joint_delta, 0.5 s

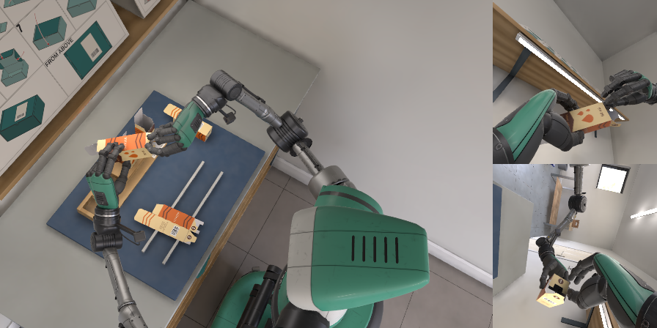R joints 84 38 -29 93 102 -71 -85, 567 -89 1264, 78 45 -44, -45 89 12, 14, tips 13 32 124, 24 61 125, 6 61 125, -9 40 66, -21 39 60. L joints 113 25 -120 75 -90 -59 -123, 627 -51 1211, 11 -99 9, -44 -13 -89, 37, tips 12 -22 124, 24 -73 125, 7 -75 125, -10 -43 56, -22 -42 51. Torso joints 221. Base. Camera 274 420 2336, 6 -47 -88, -90 -41 16

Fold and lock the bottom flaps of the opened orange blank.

R433547526604504525534501t503500501i500500500m500500500r500500500l500500500 L500499501499501500501485t507483497i499507499m499510497r500500500l501501501 B500500500
